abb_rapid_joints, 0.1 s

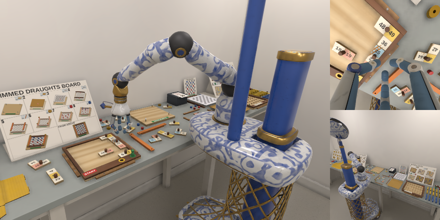R joints -77 54 -43 90 44 52 101, 404 401 68, 2 3 -100, 14 -99 -3, 25, tips 0 -20 146, 18 10 146, -18 10 146. Torso joints 552. Base. Camera -431 859 542, 69 -62 -36, -66 -75 3
MoveAbsJ [-77.4,53.8,-42.8,89.9,44.4,51.9,101.2], vmax, fine, tool0;
g_MoveTo 24.8;
Set_thumb [0.0,-19.8,146.3];
Set_index [18.0,10.3,146.0];
Set_middle [-17.8,10.3,146.3];
Set_torso [552.1];
Set_base [0.0,0.0,0.0];

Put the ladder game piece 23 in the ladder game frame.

MoveAbsJ [-73.0,50.4,-43.6,95.7,44.2,50.8,92.9], vmax, fine, tool0;
g_MoveTo 24.6;
Set_index [18.2,10.5,146.0];
Set_middle [-17.6,10.3,146.4];
